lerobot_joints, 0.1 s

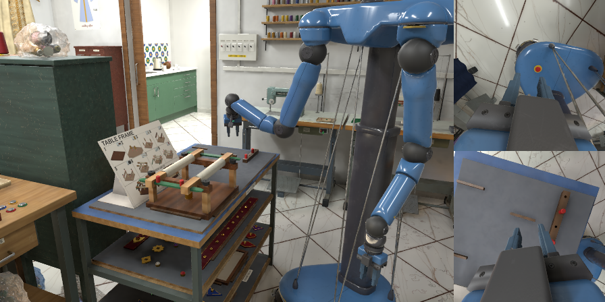R joints 75 13 102 -21 -99 42, 128 -696 939, -28 -33 -90, -83 56 5, 37. L joints -2 -23 69 0 -46 2, 175 212 567, 0 0 -100, 0 -100 0, 38. Torso joints 722. Base. Camera 1280 782 1436, -57 -76 -30, -80 60 0
{"right_j1.pos": 74.7, "right_j2.pos": 12.9, "right_j3.pos": 101.9, "right_j4.pos": -21.4, "right_j5.pos": -98.9, "right_j6.pos": 42.2, "right_grip.pos": 39, "left_j1.pos": -1.7, "left_j2.pos": -23.1, "left_j3.pos": 69.1, "left_j4.pos": 0.1, "left_j5.pos": -46.0, "left_j6.pos": 1.7, "left_grip.pos": 40, "t1.pos": 721.9, "forward.pos": 0.0, "left.pos": 0.0, "turn_left.pos": 0.0}

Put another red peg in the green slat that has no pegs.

{"right_j1.pos": 81.8, "right_j2.pos": 8.4, "right_j3.pos": 104.5, "right_j4.pos": -22.0, "right_j5.pos": -94.2, "right_j6.pos": 42.2, "right_grip.pos": 39, "left_j1.pos": -1.7, "left_j2.pos": -23.0, "left_j3.pos": 69.1, "left_j4.pos": 0.1, "left_j5.pos": -46.0, "left_j6.pos": 1.7, "left_grip.pos": 40, "t1.pos": 721.9, "forward.pos": 0.1, "left.pos": 0.1, "turn_left.pos": 0.0}
